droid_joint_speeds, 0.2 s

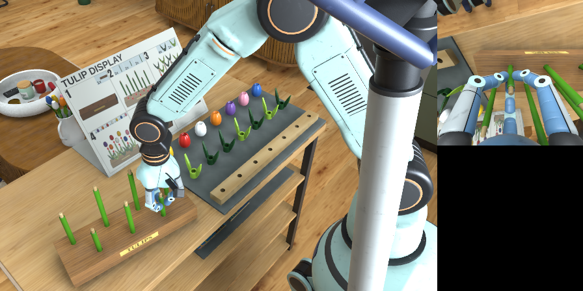R joints -30 22 111 -9 37 -10, 374 231 102, 2 1 -100, 68 73 2, 7, tips 0 -11 146, 11 6 146, -10 5 146. Torso joints 216. Base. Camera -118 590 833, 48 -55 -68, -76 -65 0

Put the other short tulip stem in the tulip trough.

[0.00, 0.00, 0.00, 0.00, 0.00, 0.00, 0.91, 0.000, -0.028, 0.006, 0.031, 0.021, 0.008, -0.031, 0.021, 0.009, 0.000, 0.000, 0.000, 0.00]
